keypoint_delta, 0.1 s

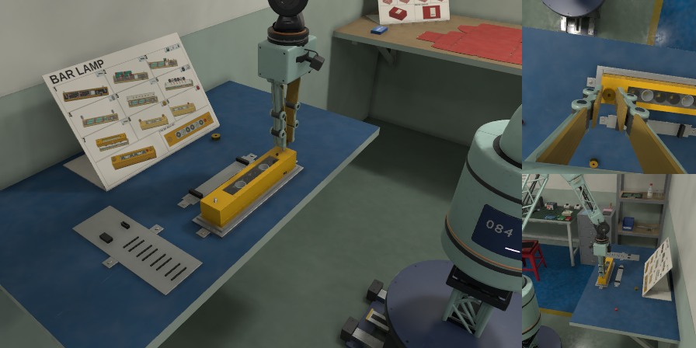R 59 520 906, 0 100 0, -60 0 -80, 25. Base. Camera 1408, 0 58 82, 100 0 0

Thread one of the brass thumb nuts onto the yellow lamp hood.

R500500501492501489507501509 B500500500
